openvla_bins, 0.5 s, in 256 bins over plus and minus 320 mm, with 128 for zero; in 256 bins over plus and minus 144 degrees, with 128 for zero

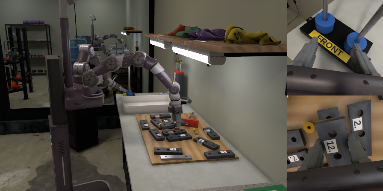R 206 169 1564, 11 95 29, 26 25 -93, 50. L -202 -52 2437, 65 39 65, 63 20 -75, 69. Base. Camera 662, 0 -97 -26

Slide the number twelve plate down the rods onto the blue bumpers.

130 111 172 129 121 122 108 144 119 75 115 123 139 228 128 128 128
